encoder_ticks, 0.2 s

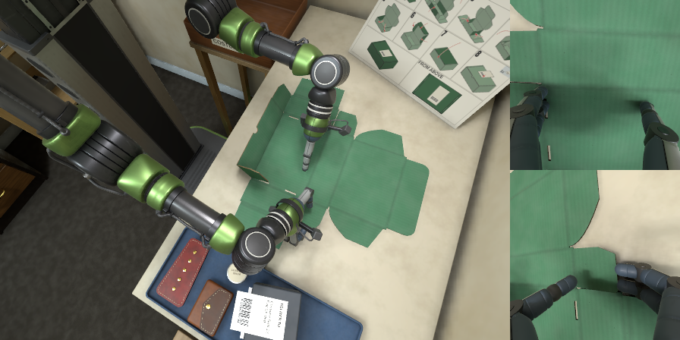R joints 4 19 62 66 -79 66, 632 -105 19, 30 38 -88, 7 -93 -37, 48, tips 0 -31 130, 12 33 131, -12 35 131. L joints -6 13 79 39 -82 93, 568 99 17, 11 1 -99, 2 -100 -1, 126, tips 0 75 146, 12 -75 147, -12 -74 147. Torso joints 718. Base. Camera 628 -261 706, -25 28 -93, 87 48 -9
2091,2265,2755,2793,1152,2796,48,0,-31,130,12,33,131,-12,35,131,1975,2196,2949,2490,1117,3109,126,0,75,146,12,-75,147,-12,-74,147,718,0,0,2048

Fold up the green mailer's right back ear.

2099,2276,2748,2847,1135,2837,33,0,-31,129,12,24,129,-12,29,131,1976,2196,2925,2499,1127,3091,117,0,73,147,12,-74,147,-12,-51,153,717,0,0,2048
